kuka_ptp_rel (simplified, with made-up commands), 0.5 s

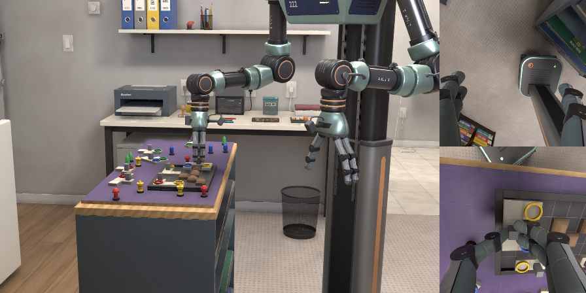R joints -14 7 102 11 -84 -59, 355 -249 58, 7 9 -99, 50 86 11, 7, tips 0 -13 145, 12 9 147, -12 12 147. L joints -21 19 119 18 -96 99, 302 301 128, 0 0 -100, 0 -100 0, 126, tips 0 75 145, 12 -74 147, -12 -74 147. Torso joints 945. Base. Camera 1210 1248 464, -52 -83 -21, -85 53 1

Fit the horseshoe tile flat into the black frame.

R: PTP_REL {A1 -0.11, A2 -0.16, A3 -1.25, A4 -0.12, A5 1.33, A6 -0.29}
R: GRIP(0.0)
